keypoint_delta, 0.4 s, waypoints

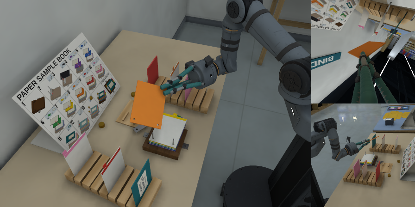R 27 601 650, -83 -4 -55, 23 88 -41, 10. Base. Camera 832, 0 72 70, 100 0 0

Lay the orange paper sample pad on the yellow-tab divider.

R581566492476529553473501548 B500500500
